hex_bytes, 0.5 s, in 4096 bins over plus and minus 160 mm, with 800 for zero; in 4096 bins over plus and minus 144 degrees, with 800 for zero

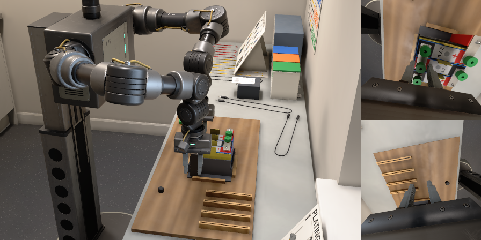R 33 821 1190, 0 100 0, -99 0 12, 31. L 62 866 1483, 0 100 0, 98 0 -19, 31. Base. Camera 1009, 0 48 88, 100 1 0

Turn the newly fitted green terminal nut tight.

800800800800800800B707FE7EE7FB7FD801611E39800800800
